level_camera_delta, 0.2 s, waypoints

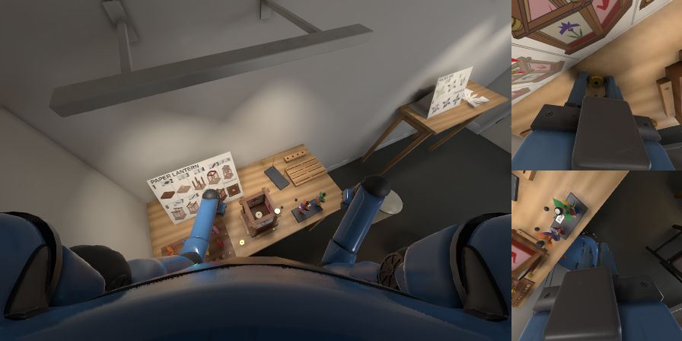R 393 708 269, 6 99 9, 98 -4 -22, 18. L -207 955 319, 0 100 0, 95 0 -30, 36. Base. Camera 965, 0 84 54, 100 0 0

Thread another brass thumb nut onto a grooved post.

R500500500 L500499500500500500464 B500500500
